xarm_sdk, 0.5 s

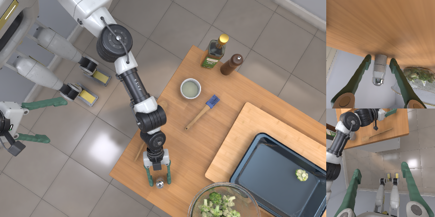R 411 -140 315, 32 27 -91, 5 -96 -27, 124. L 820 -172 27, 50 -60 -62, 77 64 0, 59. Camera 706 25 1019, -4 7 -100, 84 54 0
right.set_servo_cartesian([410.9, -140.1, 314.6, -163.3, -18.7, -2.7])
right.set_gripper_position(850)
left.set_servo_cartesian([820.3, -172.4, 27.3, 179.9, 51.4, 129.7])
left.set_gripper_position(402)

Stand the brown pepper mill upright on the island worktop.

right.set_servo_cartesian([410.8, -140.3, 314.6, -163.3, -18.7, -2.7])
left.set_servo_cartesian([801.8, -151.7, 51.1, 179.8, 51.4, 129.7])
left.set_gripper_position(588)
